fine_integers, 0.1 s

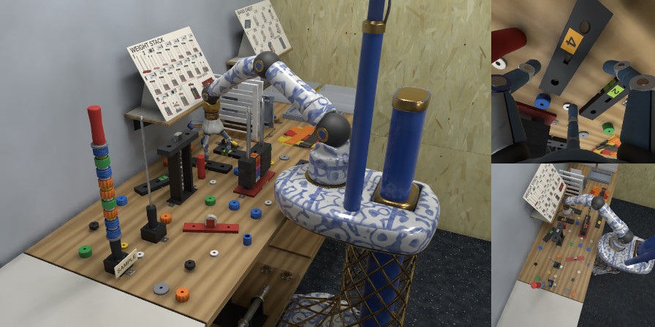R 615 -181 77, 0 -3 -100, 3 -100 3, 97, tips 0 -59 147, 48 28 147, -48 28 147. Base. Camera -310 1371 955, 40 -79 -46, -90 -45 0
61546,-18141,7708,31141,483,42,9729,0,-5883,14652,4836,2779,14711,-4795,2763,14706,0,0,0

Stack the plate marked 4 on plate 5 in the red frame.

62390,-17402,6362,31304,613,84,9741,0,-5616,14641,4949,2829,14635,-4868,2820,14649,8,11,1
